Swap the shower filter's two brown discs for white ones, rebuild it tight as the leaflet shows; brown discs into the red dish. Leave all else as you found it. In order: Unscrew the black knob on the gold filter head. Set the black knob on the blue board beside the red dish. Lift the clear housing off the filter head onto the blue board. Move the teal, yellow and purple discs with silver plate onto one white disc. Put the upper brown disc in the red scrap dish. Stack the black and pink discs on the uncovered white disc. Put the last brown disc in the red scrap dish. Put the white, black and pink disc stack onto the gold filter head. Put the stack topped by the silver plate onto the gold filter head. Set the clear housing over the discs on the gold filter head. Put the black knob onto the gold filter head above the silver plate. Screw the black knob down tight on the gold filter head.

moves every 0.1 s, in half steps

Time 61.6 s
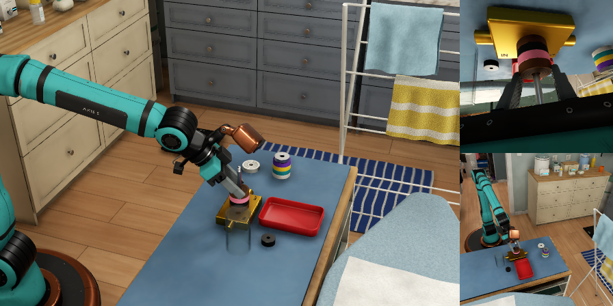C532 R503711551564577502497500600045

R498498501500500500490
R498498499500500500490
R500498500500500500490
hold
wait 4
R498486501
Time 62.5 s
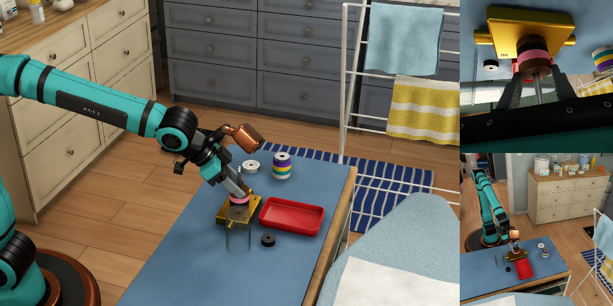C532 R503711551564577502497500600045

R498470501
R498438501
R498414499
R498400499
R498400499
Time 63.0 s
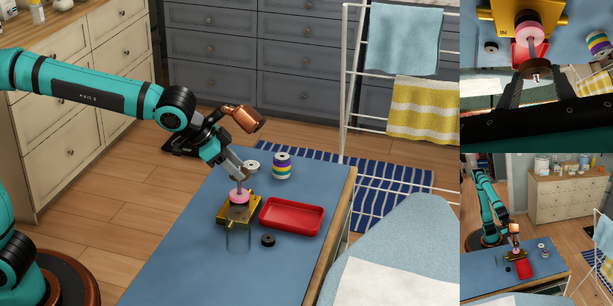C532 R503696551564577502497500600045

R504422499499498498500
R513450497499496498500
R534490491500490500500
R556520484500484500500
R577548478500478500500
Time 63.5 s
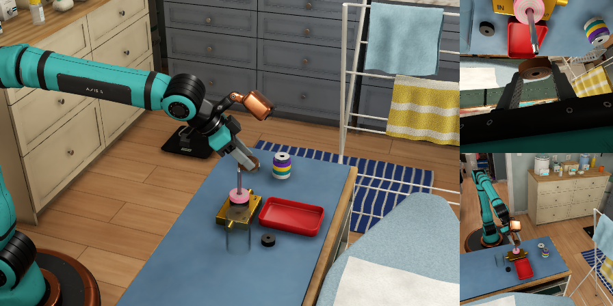C532 R510691549564577506490500599045

R587564476500474500500
R592570475501472498500
R590572473501474498500
R585568476501476498500
R574562479500478500500
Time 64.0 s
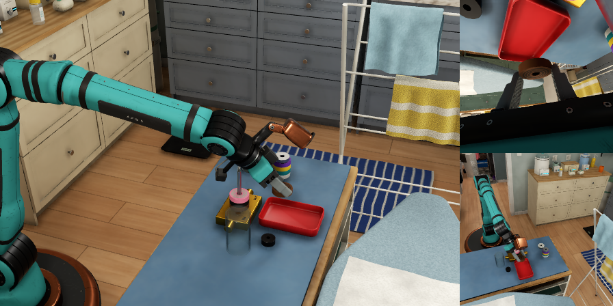C532 R531707544561577519470500595045

R554548486500484500500
R532534490501490498500
R513514497501496498500
hold
R499498502
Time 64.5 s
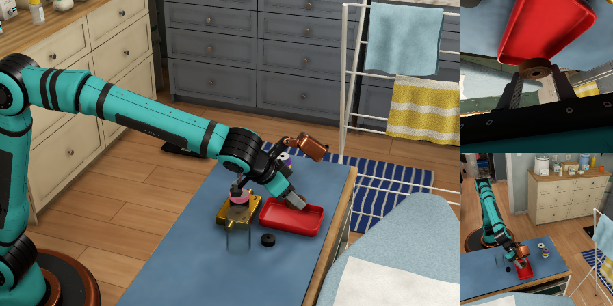C532 R537713542560576523464500593045

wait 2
R501506502
R505514504
R513534506
R517546505
R515552504
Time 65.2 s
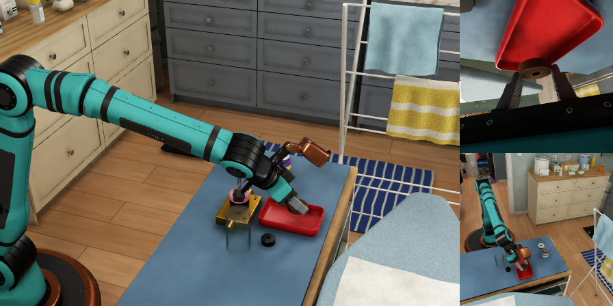C532 R539717542560576523464500593045

R508548502
R501534502
R498524501
R498512501
R498504501500500500510
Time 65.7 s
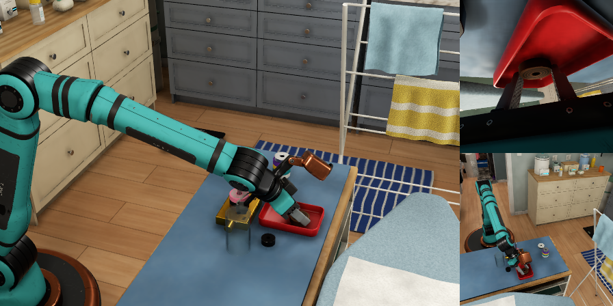C532 R541727543560576523464500593045

hold
hold
hold
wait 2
R498484499
R498466501
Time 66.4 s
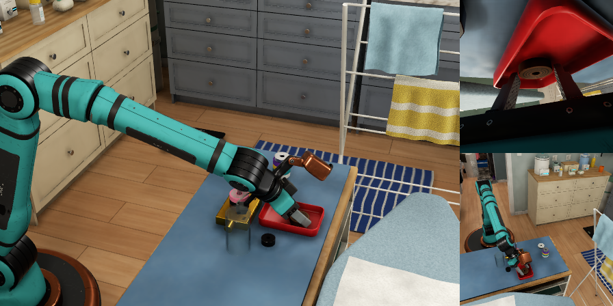C532 R541726543560576523464500593055

R489434501
R478410504500504500500
R456394509500508500500
R436392514500514500500
R419396515500518500500
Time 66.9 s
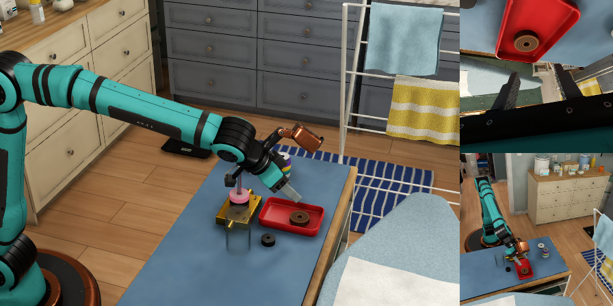C532 R534708544561576521468500595055

R406406516500520500500
R395428519500522500500
R386452521500522500511
R382488522499522502500
R382524522499522502500
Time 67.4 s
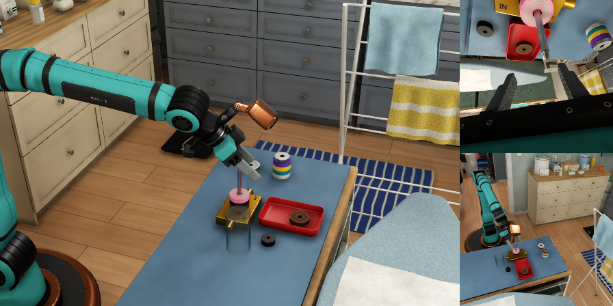C532 R508695548564576509486500599066

R395552519499520502500
R412562517500516500500
R445556512500510500500
R475544508499506502500
R495524503
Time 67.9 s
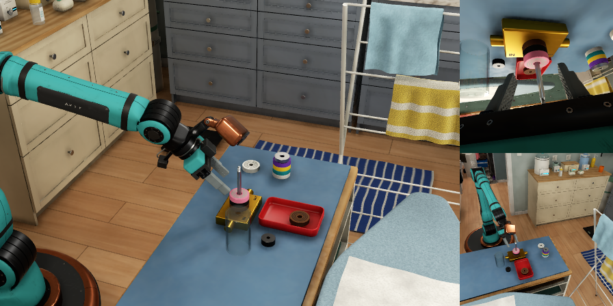C532 R494707551564577503496500600066

hold
hold
hold
hold
R508508502
R518520501499500498500
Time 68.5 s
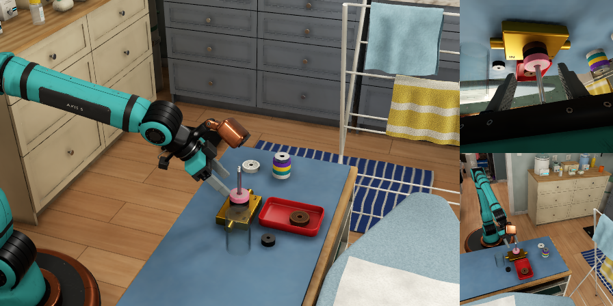C532 R494707551564577503496500600066

R533538501
R539548500
R537546502
R527534501
R512514501
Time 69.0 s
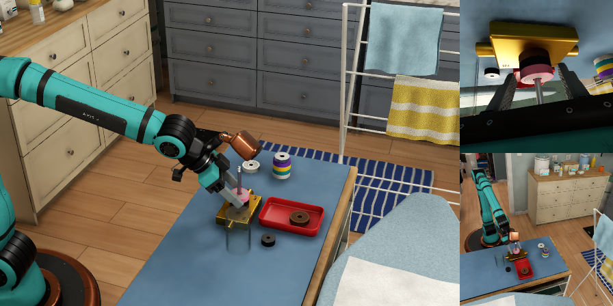C532 R503717551564576502496500600066

hold
hold
R498498499500500500460
R498498499500500500460
R498498499500500500460
